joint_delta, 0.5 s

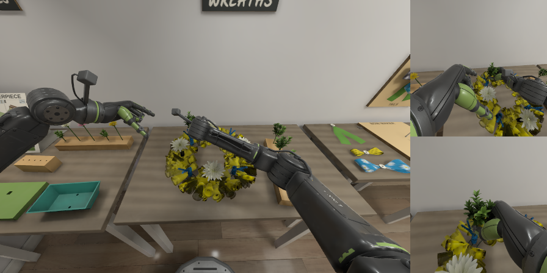R joints 67 7 -70 80 16 -74 103, 637 70 119, 36 42 -83, 89 -43 16, 0, tips 21 42 123, 19 56 124, 6 44 75, -10 40 66, -22 39 60. L joints 66 68 -46 116 84 -58 67, 492 197 267, 6 -70 -71, -100 -9 0, 72, tips 15 12 123, 15 -105 124, 6 -43 75, -10 -40 66, -21 -39 59. Torso joints 407. Base. Camera 108 2 544, 75 0 -66, 0 -100 0

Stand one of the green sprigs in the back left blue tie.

R486500496495486511506500t500504499i500496499m500501500r500500500l500500500 L500500500500500500500501t500500500i500500501m500500500r500500500l500500500 B500500500
